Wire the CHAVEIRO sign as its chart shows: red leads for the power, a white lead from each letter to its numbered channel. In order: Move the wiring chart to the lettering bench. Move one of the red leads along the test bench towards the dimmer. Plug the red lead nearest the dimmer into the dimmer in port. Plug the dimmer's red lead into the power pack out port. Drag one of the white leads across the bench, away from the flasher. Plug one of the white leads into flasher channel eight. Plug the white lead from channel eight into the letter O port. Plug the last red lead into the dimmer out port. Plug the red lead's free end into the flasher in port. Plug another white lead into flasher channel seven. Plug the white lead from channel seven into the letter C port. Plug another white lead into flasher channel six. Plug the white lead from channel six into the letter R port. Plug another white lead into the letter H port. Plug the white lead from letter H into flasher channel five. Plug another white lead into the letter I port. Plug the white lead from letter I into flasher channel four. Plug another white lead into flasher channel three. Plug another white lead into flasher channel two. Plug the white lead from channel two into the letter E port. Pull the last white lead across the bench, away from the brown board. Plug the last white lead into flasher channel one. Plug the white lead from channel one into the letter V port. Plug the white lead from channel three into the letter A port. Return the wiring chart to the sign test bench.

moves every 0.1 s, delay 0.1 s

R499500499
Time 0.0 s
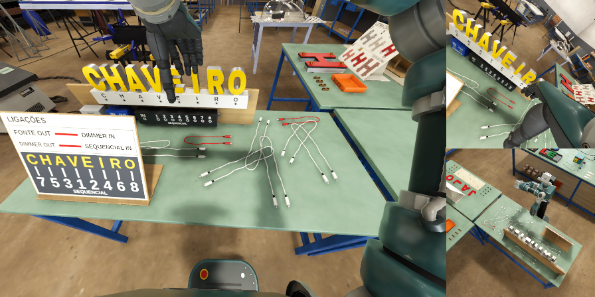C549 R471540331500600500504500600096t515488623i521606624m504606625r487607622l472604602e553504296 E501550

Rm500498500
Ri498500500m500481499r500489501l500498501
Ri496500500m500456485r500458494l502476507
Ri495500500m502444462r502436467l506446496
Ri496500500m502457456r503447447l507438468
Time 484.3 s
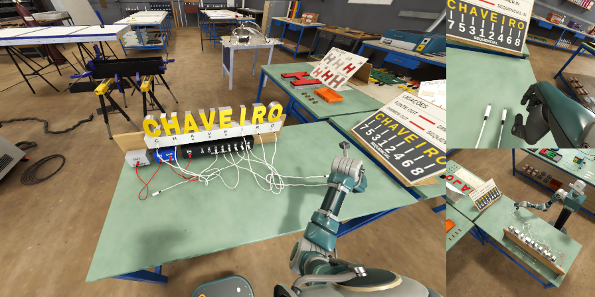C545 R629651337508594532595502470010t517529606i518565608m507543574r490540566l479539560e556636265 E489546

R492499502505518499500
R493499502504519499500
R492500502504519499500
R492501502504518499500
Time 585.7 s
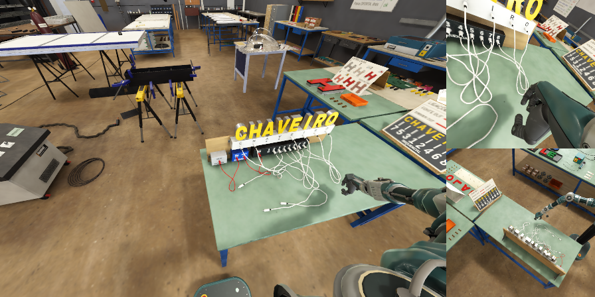C545 R649678344489599507551500586011t517529607i517566608m506543574r490540566l478539560e610572270 E489546

hold
hold
R497499499500500501500
R490502499500498502500
R480508499499495504500
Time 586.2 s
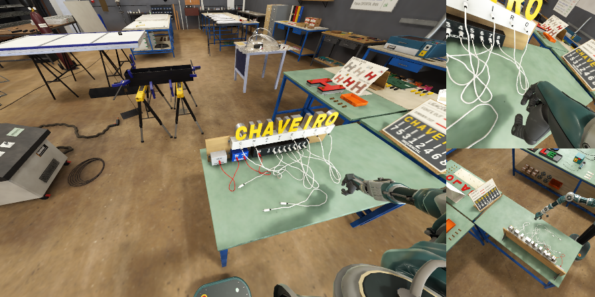C545 R649678344488599507551500586011t517529607i517566608m506543574r490540566l478539560e610572270 E489546

R467514499498491506500
R456517498499488508500
R448519496500487511500
R442520492500485513500e495519498
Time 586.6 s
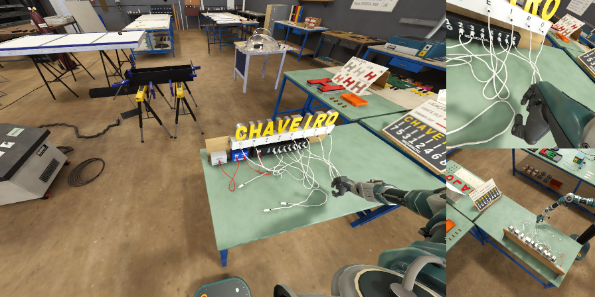C545 R636684344479598503540505591011t517529607i517566608m506543574r490540566l478539560e609575271 E489546

R439519490501484513500e496523496
R439517487503485514500e496524494
R443512486504486514500e495520494
R450507485505487513500e496519493
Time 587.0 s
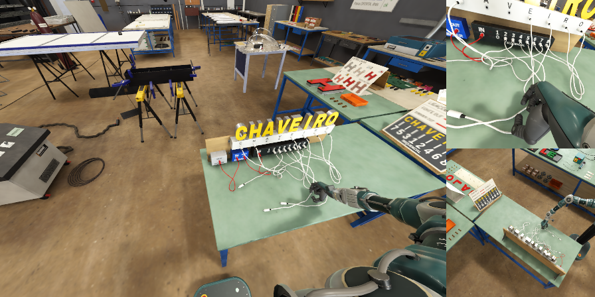C545 R609692341460592498517509598011t517529607i517566608m506543574r490540566l478539560e608582269 E489546

R457504486506489512500e496518492
R466502487505492510500e497516492
R475499490504495508500e498512493
R484499493503497505500
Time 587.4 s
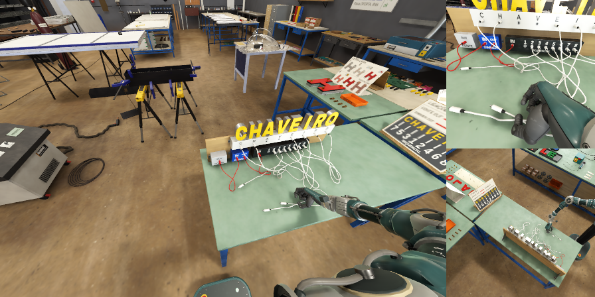C545 R590695336445584498500503600011t517529607i517566608m506543574r490540566l478539560e607589265 E489546

R492499496
R497498498501499501500
hold
hold
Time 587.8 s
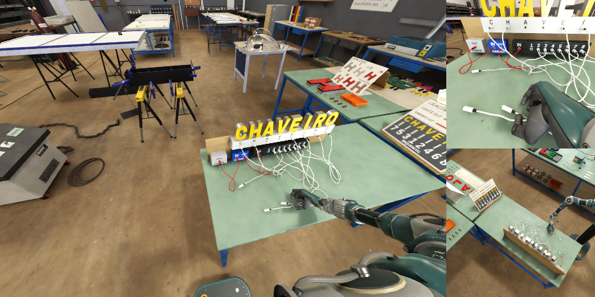C545 R586694334441581498497500600011t517529607i517566608m506543574r490540566l478539560e607590264 E489546

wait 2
R499500499
hold
R500500499
hold
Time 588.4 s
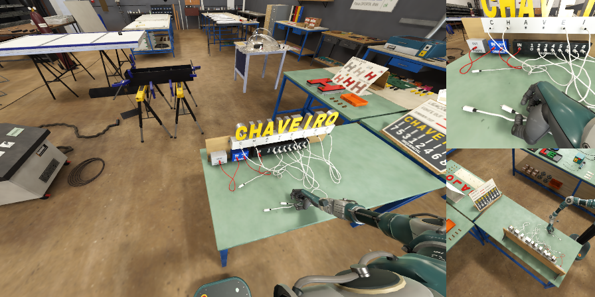C545 R586695334441581498497500600011t517529607i517566608m506543574r490540566l478539560e607590264 E489546

hold
R499499499
R498499499
R492499500500501500500
R485500501500503500500
R482504501500505500500
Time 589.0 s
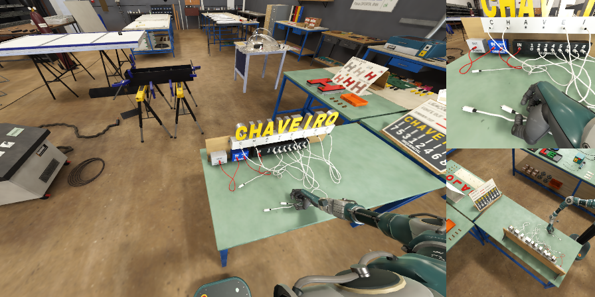C545 R585695334441581499498500600011t517529607i517566608m506543574r490540566l478539560e607590264 E489546

R483507501500507500500
R487510501500507500500
R493513500500505500500
R496514500500503500500
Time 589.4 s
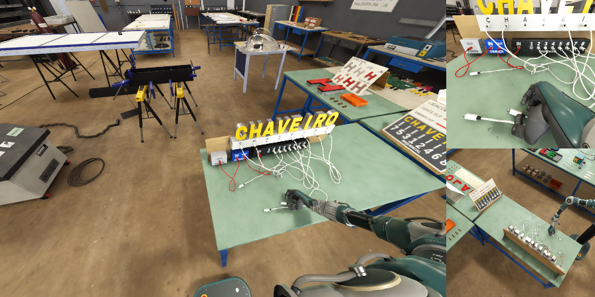C545 R579698336441581503506500600011t517529607i517566608m506543574r490540566l478539560e606593262 E489546

R498511499501502499500
R498505499
R499501498
hold
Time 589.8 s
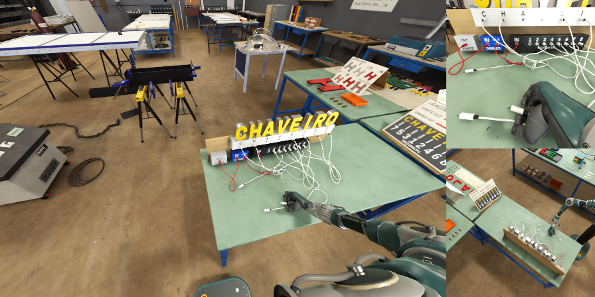C545 R578703336442581506510500600011t518529607i517566608m506543574r490540566l478539560e604597262 E489546

Rl501499500
Rt500501500
Rt500505500i501495500
hold
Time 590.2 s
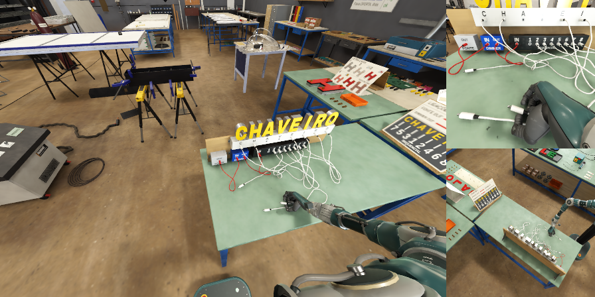C545 R578703336442581506510500600011t518529607i517566608m506543574r490540566l479539560e604597262 E489546

Ri501495500
Ri500495500
Ri500495500
Rt499502500i500495500
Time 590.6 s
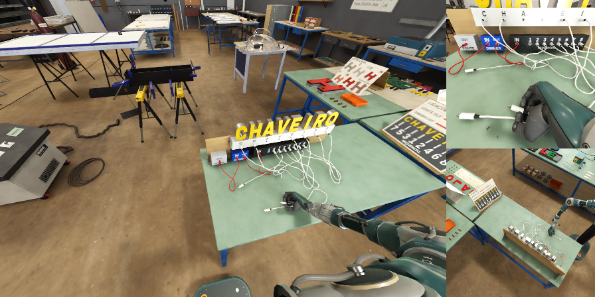C545 R578703336442581506510500600003t518533607i518560608m506543574r490540566l479539560e604597262 E489546

Rt500503500i501495500
Rt500499499i500499499
Rt500503498i501496498m500500499l500501499
R499500499t500506496i501493496m501500497r500500497l500500498
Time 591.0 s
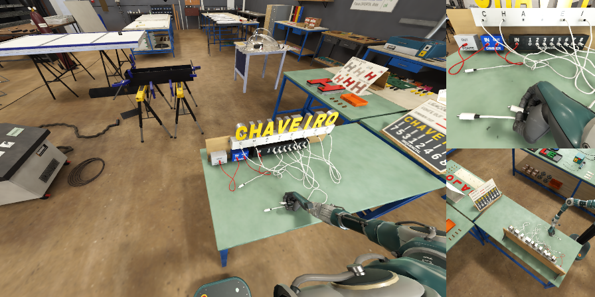C545 R578703336442581506510500600001t518534607i519557609m506543574r490540566l479539560e604597262 E489546

Rt501509496i502491496l500500497
Rm500500497r500500497l501500497
Rm500500497r500500497
Rm500500497r500500497l501501497
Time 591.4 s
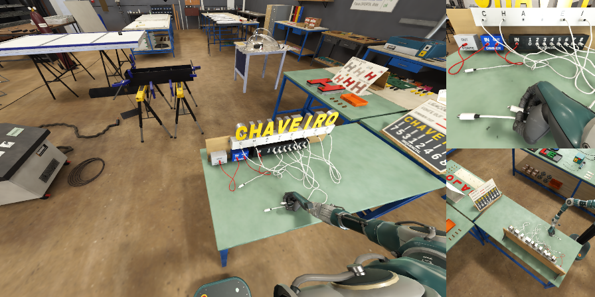C545 R578703336442581506510500600000t518534606i520556608m507543571r490540563l479539557e604598262 E489546

R499497499m500500497
R499493499t500509496m500500497r500500497l500500498
R499488499t500508497m500500497l500500498
R499485499t500505498i499495497m500500497r499501497l500500498
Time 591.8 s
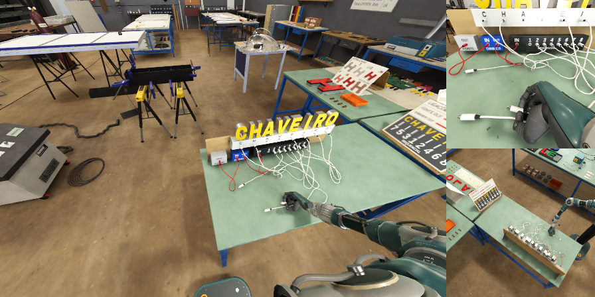C545 R578702336442581506510500600000t518534607i520556609m506543567r491540560l480540554e605597262 E489546

R499480498t500504498m500501498r499501499l500501499
R499474498r499502499
R499478499m500501500l500501500
R499489499500500501500t501505497
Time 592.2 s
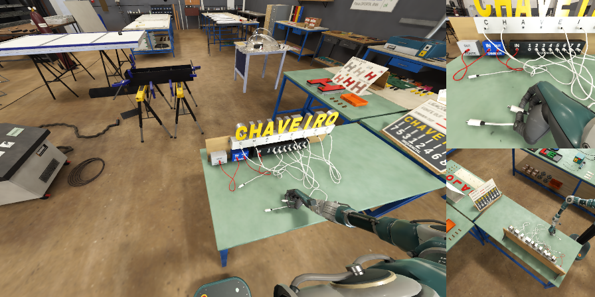C545 R578694336442581506510500600001t517534607i519556608m506544564r490541558l479540552e608589260 E489546

Rt501504498r500501500
hold
Rt500504498m500500501
B500499500
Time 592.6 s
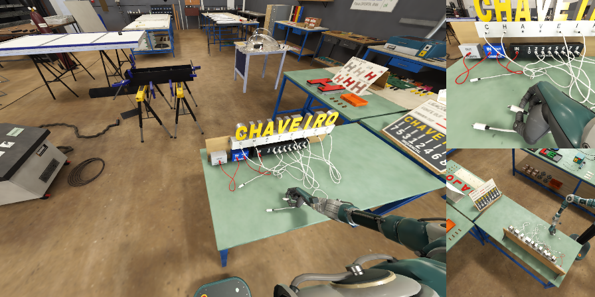C545 R578691336441581506510500600001t518534607i519556608m506545564r490542558l479541552e609587260 E489546

B502493501
B505483503
B508473504
B510466505
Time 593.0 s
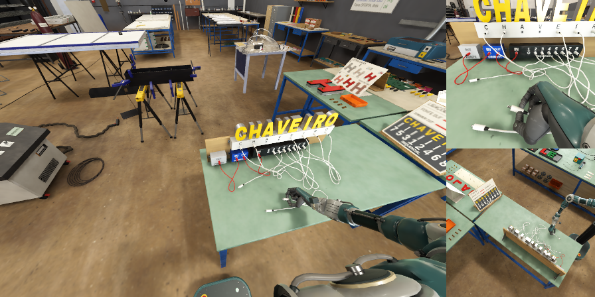C545 R579691337441581506510500600001t518534606i519556608m506544565r490542558l479541552e611588261 E489546

B511463506
B510464506
B509469505
B507478504
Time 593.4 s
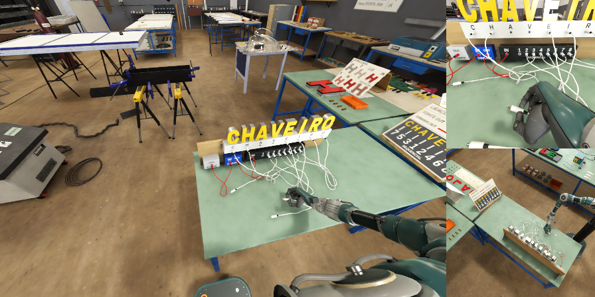C545 R578691336441581506510500600001t518534606i519555608m506544565r490542558l479541552e609587260 E489546

R497498497 B504488502
hold
hold
hold
